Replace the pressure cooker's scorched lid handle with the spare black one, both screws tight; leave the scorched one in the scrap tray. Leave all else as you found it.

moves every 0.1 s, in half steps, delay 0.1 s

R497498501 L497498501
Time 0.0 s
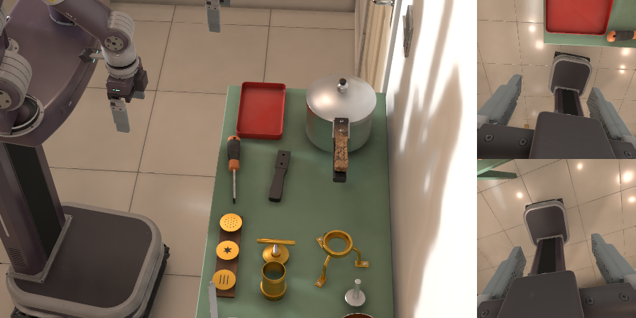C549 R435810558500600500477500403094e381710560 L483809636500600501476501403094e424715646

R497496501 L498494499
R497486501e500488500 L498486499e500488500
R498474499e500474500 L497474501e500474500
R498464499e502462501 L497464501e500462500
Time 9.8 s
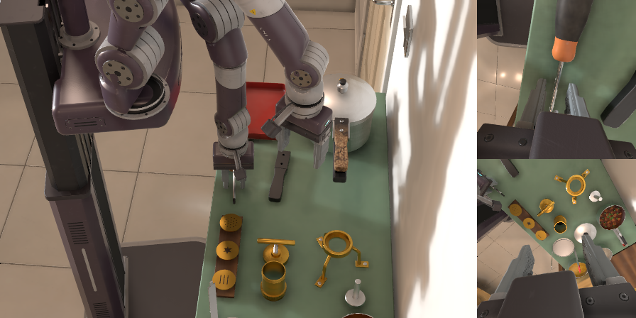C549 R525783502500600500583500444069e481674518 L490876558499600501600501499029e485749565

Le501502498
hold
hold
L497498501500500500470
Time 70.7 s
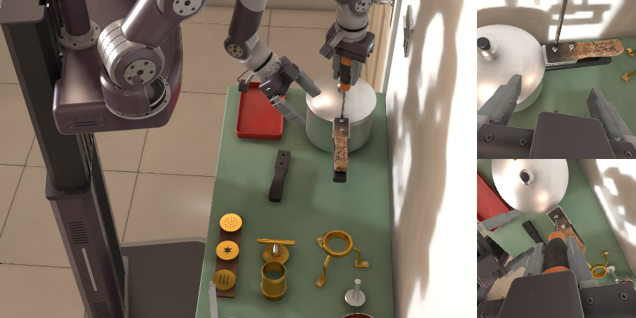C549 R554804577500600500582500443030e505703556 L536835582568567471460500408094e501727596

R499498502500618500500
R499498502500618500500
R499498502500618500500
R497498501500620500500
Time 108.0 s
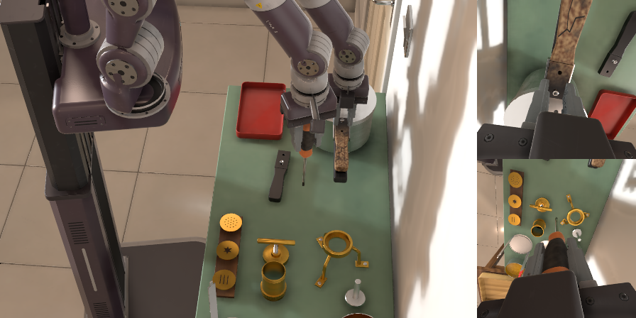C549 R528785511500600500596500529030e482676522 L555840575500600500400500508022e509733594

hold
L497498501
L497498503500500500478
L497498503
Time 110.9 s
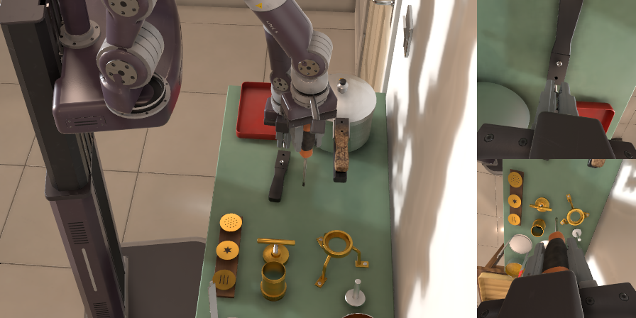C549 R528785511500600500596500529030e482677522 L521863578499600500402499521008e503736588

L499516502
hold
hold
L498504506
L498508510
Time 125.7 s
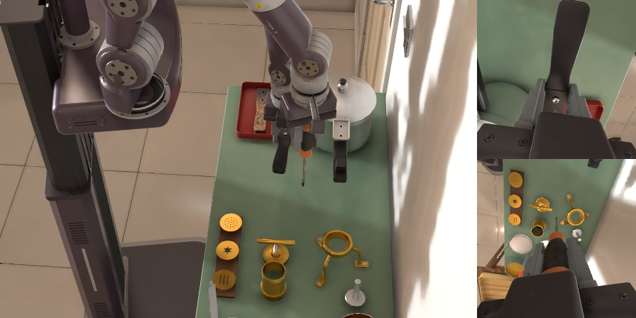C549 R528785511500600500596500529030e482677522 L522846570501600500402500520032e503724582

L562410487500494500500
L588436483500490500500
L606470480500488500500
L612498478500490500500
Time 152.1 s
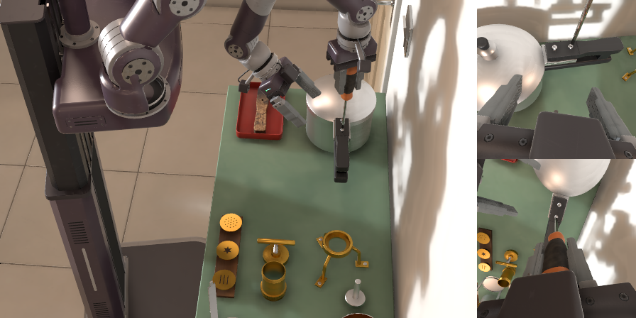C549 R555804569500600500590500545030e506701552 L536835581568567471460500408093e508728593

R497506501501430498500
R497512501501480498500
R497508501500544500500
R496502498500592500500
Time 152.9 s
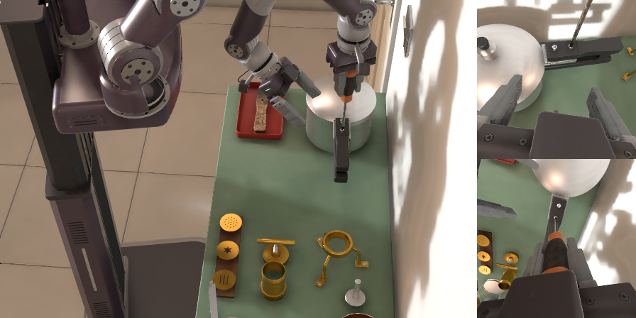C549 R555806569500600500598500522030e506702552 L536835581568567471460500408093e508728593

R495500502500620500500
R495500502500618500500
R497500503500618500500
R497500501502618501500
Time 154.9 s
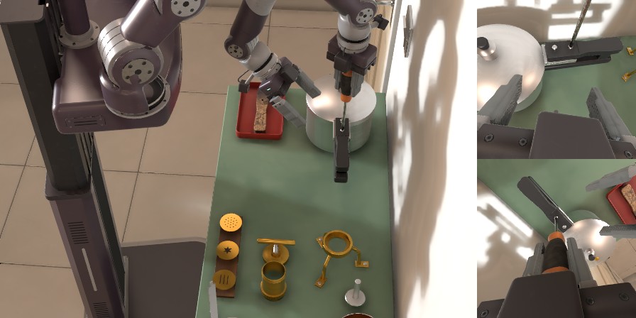C549 R555806570500600500420500561030e506703552 L536835581568567471460500408093e508728593

R499492502
R499486502501492498500
R499486502500452500500
R496494500500408500500
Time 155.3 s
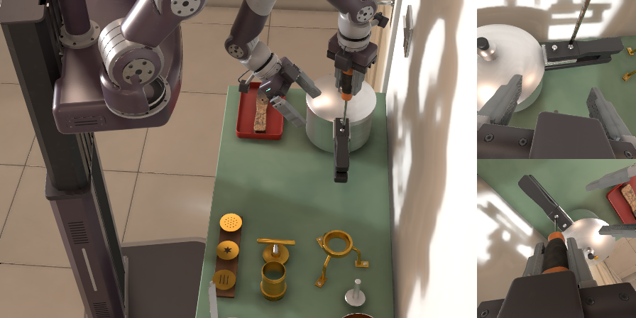C549 R555805570500600500417500556030e506702552 L536835581568567471460500408093e508728593

R495498502500386500500
R495498502500380500500
R496498500500382500500
R496498498500382500500
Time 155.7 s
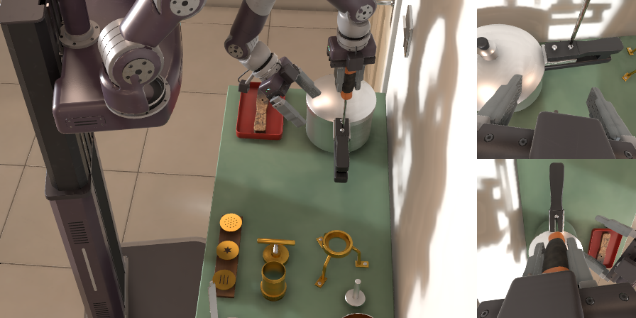C549 R555804571500600500403500477030e506701552 L536835581568567471460500408093e508728593

R496498498499382502500
R496496500499382502500
R496498500500382500500
R496498498500382500500
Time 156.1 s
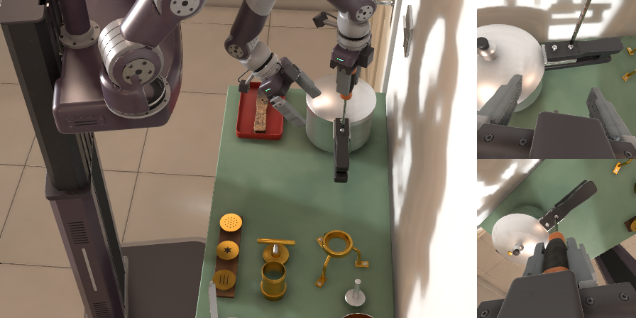C549 R555804570500600500454500411030e506701552 L536835581568567471460500408093e508728593

R496498498500380500500
R496496498500382500500
R497498497500384500500
R497498497500382500500
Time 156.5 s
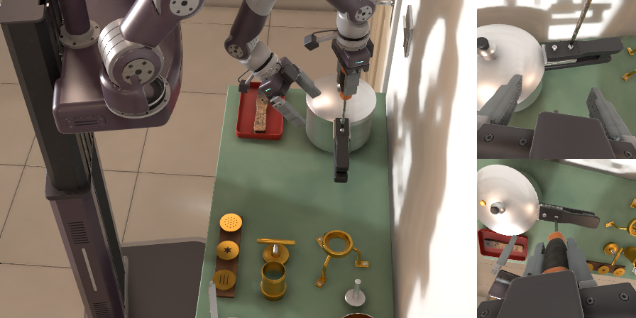C549 R554804570500600500538500408030e505701552 L536835581568567471460500408093e508728593

R498498499500380500500
R498498499498382499500
R500498500498382499500
R500498500500382500500
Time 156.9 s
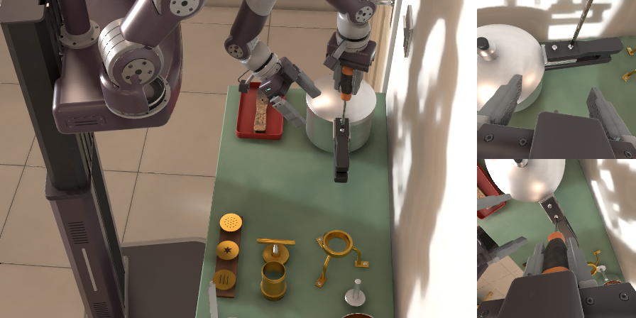C549 R555805570500600500595500470030e506701552 L536835581568567471460500408093e508728593

R500498500500382500500
R500498500500382500500
R500496500500382500500
R499498502500390500500
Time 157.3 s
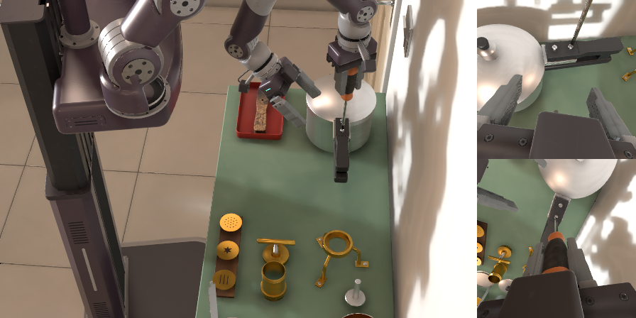C549 R555805570500600500585500553030e506701552 L536835581568567471460500408093e508728593

R497506501501428498500
R496512500501482498500
R496508498500544500500
R498502499500592500500
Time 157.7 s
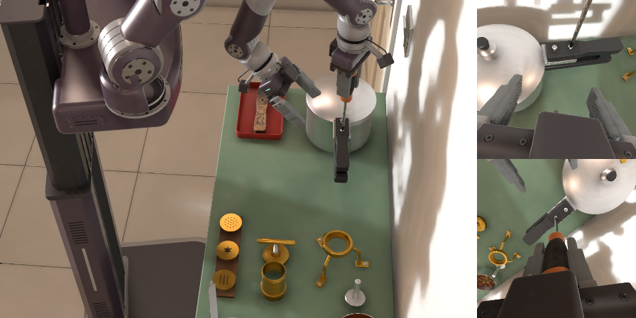C549 R555806570500600500560500580030e506702552 L536835581568567471460500408093e508728593

R496500498500614500500
R496500500500620500500
R496500500500620500500
R495500502500620500500
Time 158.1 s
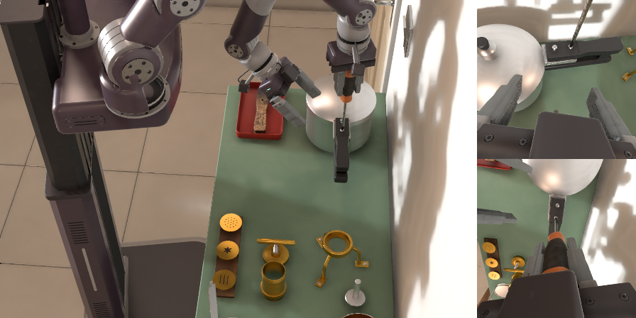C549 R555806570500600500599500511030e506702552 L536835581568567471460500408093e508728593

R495500502500620500500
R495500502500618500500
R497500501502618501500
R497500501502618501500
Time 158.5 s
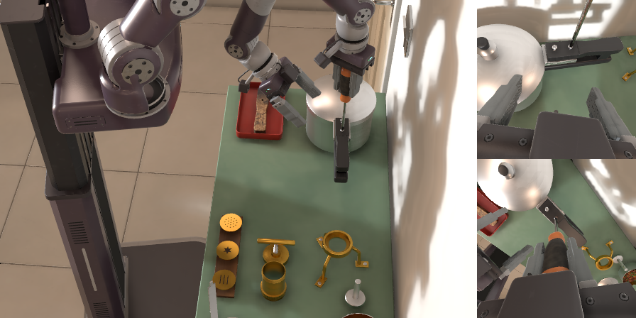C549 R554806570501600499572499431030e506702552 L536835581568567471460500408093e508728593

R497500503502618501500
R497500503500620500500
R497500503501618498500
R498500504503618499500
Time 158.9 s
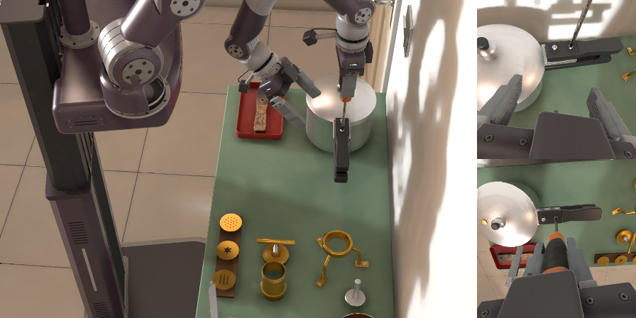C549 R554806570500600499493499400030e506702552 L536835581568567471460500408093e508728593

R499500502503618499500
R501500503503620499500
R501500503503618499500
R501500503503618499500
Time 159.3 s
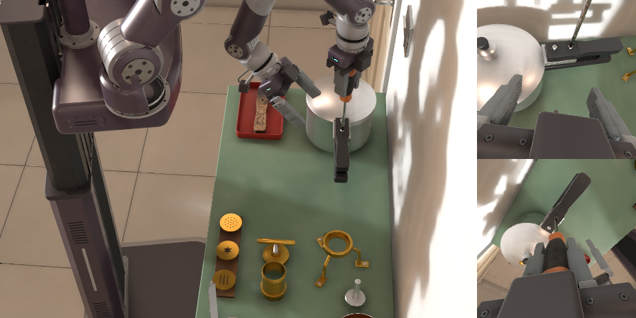C549 R555806570500600499419500441030e506702553 L536835581568567471460500408093e508728593

R500500500503616499500
R500500500501618498500
R500500500501618498500
R500500500501610498500
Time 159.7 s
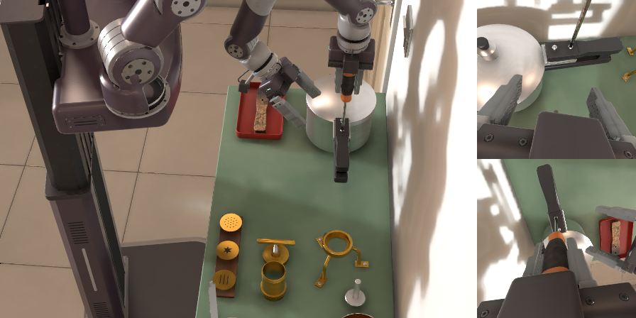C549 R555806570500600500403500523030e506703552 L536835581568567471460500408093e508728593

R500500500501570498500
R500500500501526498500
R499500502501504498500
hold
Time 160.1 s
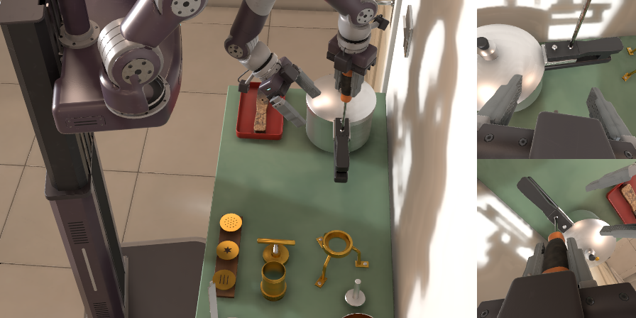C549 R555806570500600500421500561030e507703552 L536835581568567471460500408093e508728593

R499498502
R500492500
R500486500501492498500
R497488501501452498500
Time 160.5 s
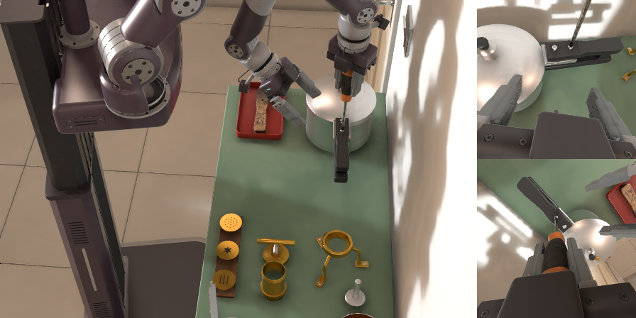C549 R555806570500600500420500560030e506703552 L536835581568567471460500408093e508728593

R495494502500408500500
R495496502500384500500
R495498502500380500500
R496498500499384502500
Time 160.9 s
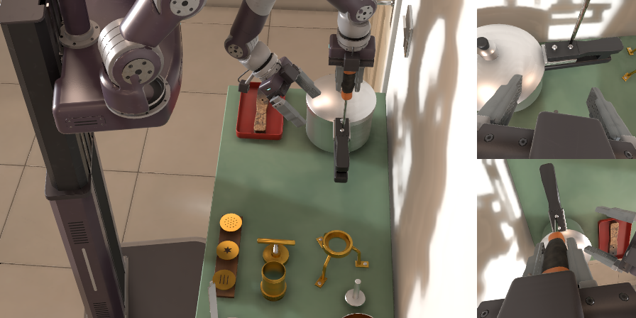C549 R555804571501600500400501498030e506701552 L536835581568567471460500408093e508728593

R496498500499384502500
R496498500500382500500
R496498498500382500500
R496498498500380500500
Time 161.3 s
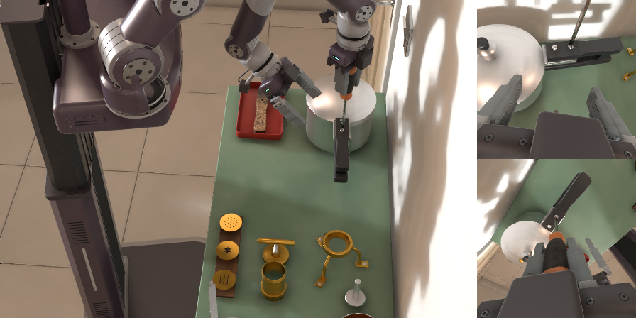C549 R555805571500600500437500423030e506701552 L536835581568567471460500408093e508728593

R496498498500384500500
R496498498500380500500
R496496498500382500500
R496498498500382500500
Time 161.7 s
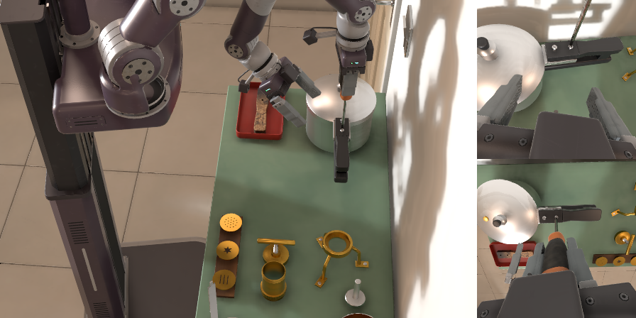C549 R554805570500600500518500402030e505701552 L536835581568567471460500408093e508728593

R499498497498382499500
R499498497498380499500
R498496499500382500500
R498498499500382500500
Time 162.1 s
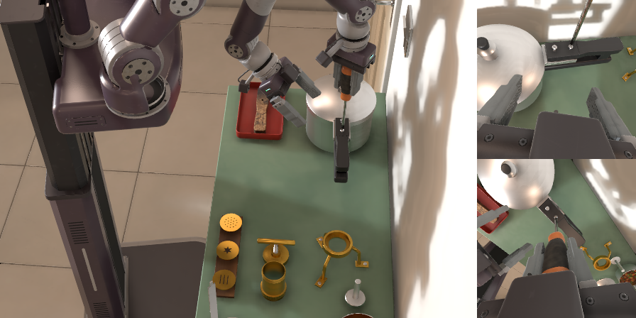C549 R555805570500600500587500450030e505701552 L536835581568567471460500408093e508728593

R500498500500382500500
R500498500500382500500
R500498500500384500500
R500498500500382500500
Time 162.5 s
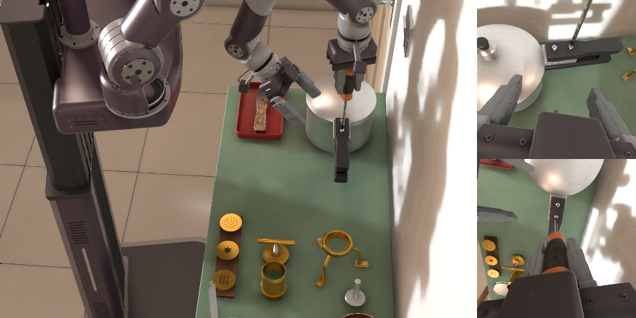C549 R555805569500600500594500534030e506701552 L536835581568567471460500408093e508728593

R499498502500388500500
R497504501501430498500
R497512501501482498500
R496508500500544500500
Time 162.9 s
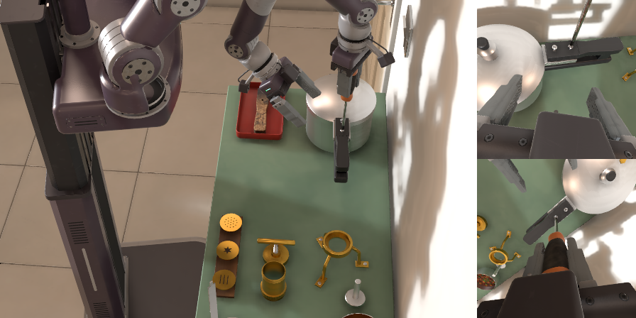C549 R555806570500600500556500583030e506702552 L536835581568567471460500408093e508728593

R496502498500592500500
R496502500500614500500
R496502500500618500500
R496502500500618500500
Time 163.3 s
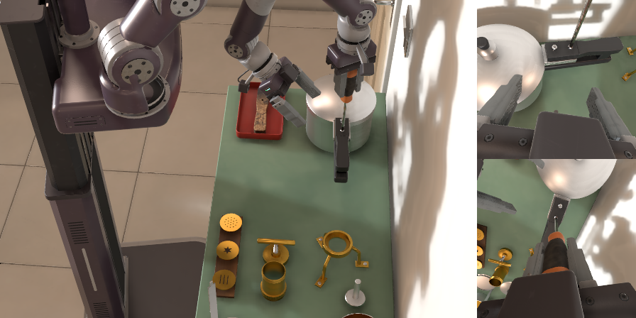C549 R555806570500600500595500532030e506702552 L536835581568567471460500408093e508728593

R496500500500620500500
R495500502500620500500
R495500502500620500500
R497500503502618501500
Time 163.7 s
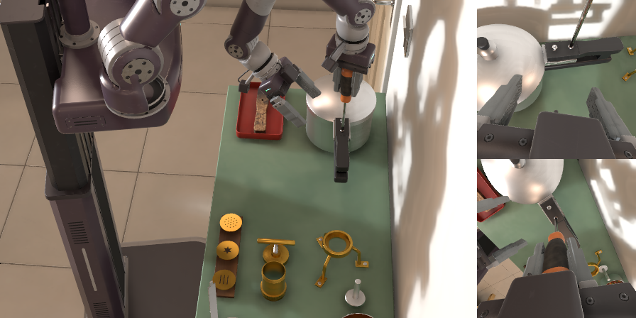C549 R554806570501600499585499448030e506702552 L536835581568567471460500408093e508728593

R497500501502618501500
R497500503502618501500
R497500503503620499500
R498500504503618499500
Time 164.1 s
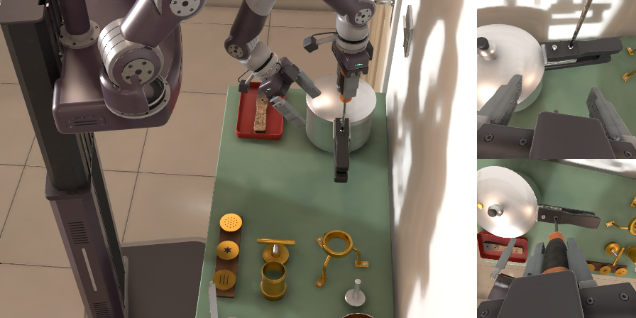C549 R554806570500600499515499401030e506702552 L536835581568567471460500408093e508728593

R498500504502618501500
R499500502502620501500
R499500502503620499500
R499500502503620499500
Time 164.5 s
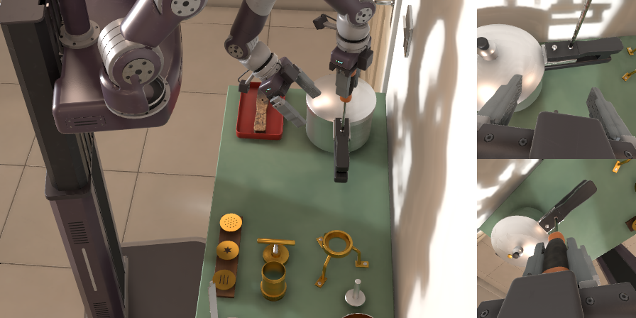C549 R555806570500600499434499425030e506702553 L536835581568567471460500408093e508728593

R499500502501618498500
R501500503501620498500
R502500501501618498500
R500500500501618498500
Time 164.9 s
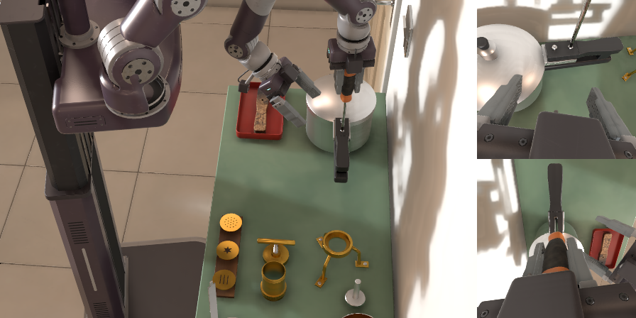C549 R555806571500600499400500501030e506703553 L536835581568567471460500408093e508728593

R500500500501612498500
R500500500501570498500
R498500499501526498500
hold
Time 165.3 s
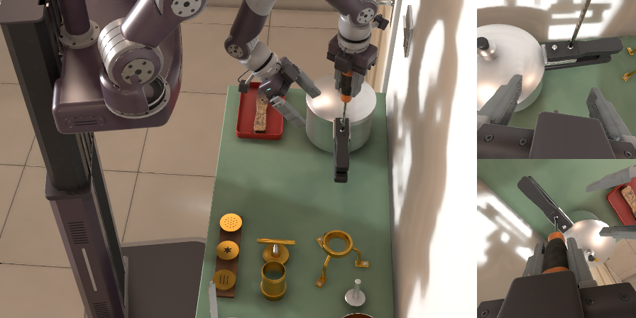C549 R555806570499600500420500561030e507703552 L536835581568567471460500408093e508728593

hold
R499492502
R499486502501490498500
R497486501501450498500
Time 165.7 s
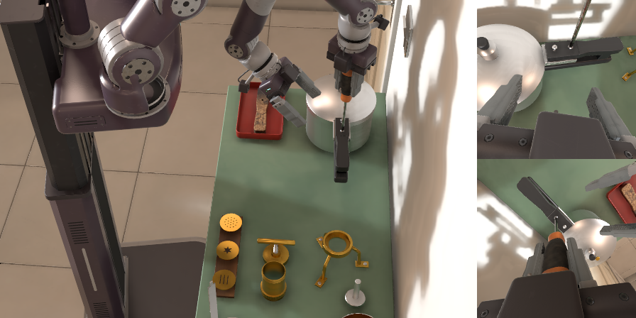C549 R555806570500600500420500561030e506703552 L536835581568567471460500408093e508728593

R496494500500408500500
R495498502499386502500
R495498502499384502500
R496498500500380500500
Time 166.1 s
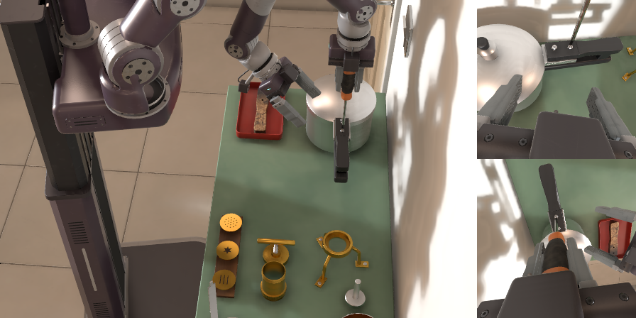C549 R555805571500600500400500499030e506702552 L536835581568567471460500408093e508728593

R496498500500382500500
R496496498500384500500
R496496498500382500500
R496498498499382502500
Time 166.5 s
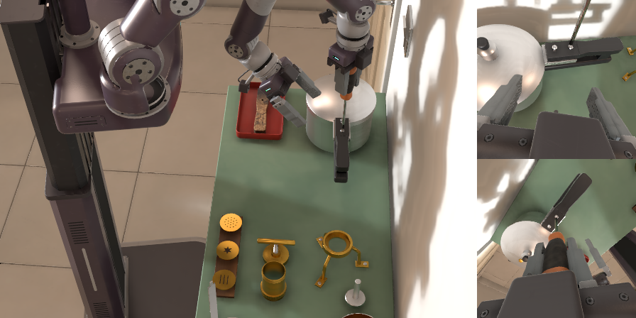C549 R555805570500600500437500423030e505701552 L536835581568567471460500408093e508728593

R496498498499382502500
R496498498500382500500
R496498498500382500500
R496498498500382500500
